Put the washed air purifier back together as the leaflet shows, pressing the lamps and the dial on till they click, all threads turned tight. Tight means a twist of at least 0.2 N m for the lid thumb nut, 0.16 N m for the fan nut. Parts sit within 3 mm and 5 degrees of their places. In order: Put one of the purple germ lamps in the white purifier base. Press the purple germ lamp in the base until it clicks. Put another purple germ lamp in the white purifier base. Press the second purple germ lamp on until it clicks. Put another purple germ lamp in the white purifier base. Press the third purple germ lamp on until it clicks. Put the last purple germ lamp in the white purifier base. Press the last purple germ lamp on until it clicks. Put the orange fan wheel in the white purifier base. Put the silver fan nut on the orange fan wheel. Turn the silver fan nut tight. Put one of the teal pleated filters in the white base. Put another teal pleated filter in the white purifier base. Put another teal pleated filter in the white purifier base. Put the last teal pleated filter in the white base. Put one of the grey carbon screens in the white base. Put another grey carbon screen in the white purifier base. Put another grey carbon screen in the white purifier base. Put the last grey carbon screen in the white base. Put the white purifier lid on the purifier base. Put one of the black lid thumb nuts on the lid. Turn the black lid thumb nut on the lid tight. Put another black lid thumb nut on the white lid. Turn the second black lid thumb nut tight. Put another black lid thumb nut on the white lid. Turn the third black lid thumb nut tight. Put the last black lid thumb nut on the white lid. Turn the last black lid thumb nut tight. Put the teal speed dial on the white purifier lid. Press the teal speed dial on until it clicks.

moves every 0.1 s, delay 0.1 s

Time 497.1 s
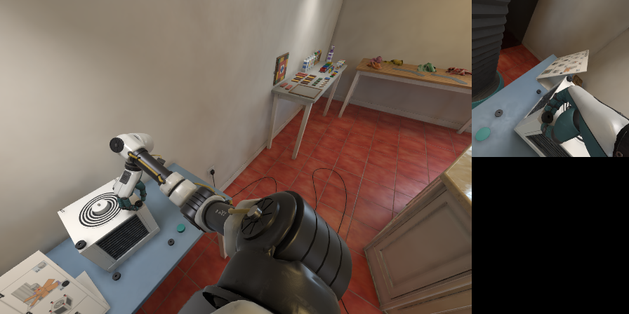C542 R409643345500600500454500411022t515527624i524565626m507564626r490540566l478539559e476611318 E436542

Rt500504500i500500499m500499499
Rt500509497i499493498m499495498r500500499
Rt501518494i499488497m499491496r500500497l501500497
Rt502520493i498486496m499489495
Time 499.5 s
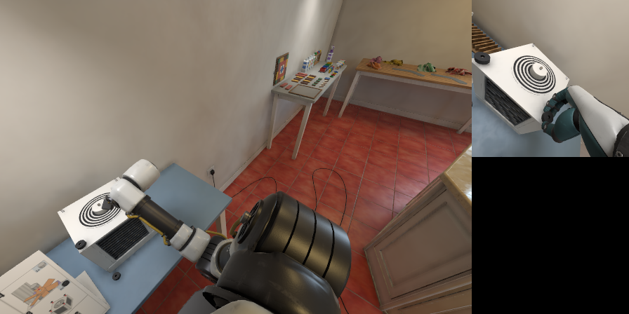C542 R409643345500600500417500556016t515530624i525562626m506561625r490543556l478542551e488630292 E436542

R501498499500531500500
R501498500501529499500
R501498500501523499500
R501498499500491500500t509528489
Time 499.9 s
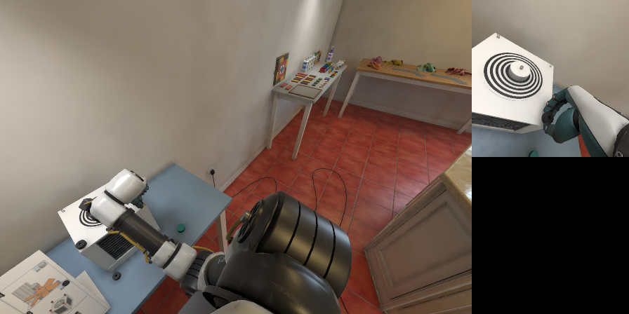C542 R409643345500600500448500585015t511530624i525560625m506561625r490543556l478542551e480629282 E436542

R501498499
R501498499500492501500t510528489
hold
hold
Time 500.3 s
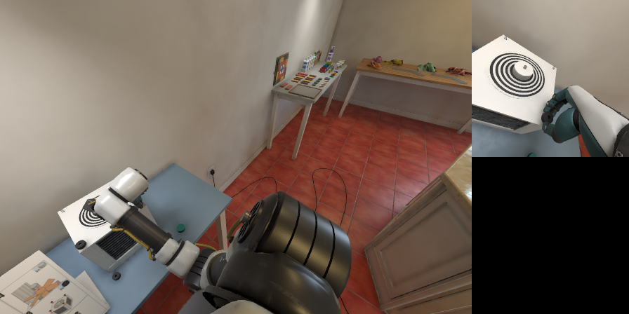C542 R409643345499600499438500578016t514530624i525561626m506560625r490543556l478542551e482630284 E436542

R500498498500510500500
R500498498500518500500
R500498498500514499500t509529488i496483493m500488494
hold
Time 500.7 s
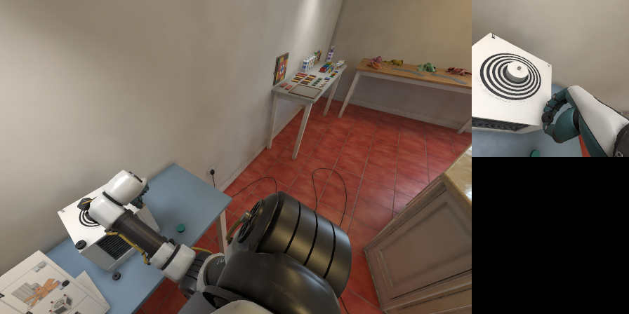C542 R409643345499600500450500587015t512530624i525561625m506561625r490543556l478542551e480629281 E436542

R501498499500501500500
Rt512529489i497484494m499486494
R501498499500502500500
R500498498500510500500
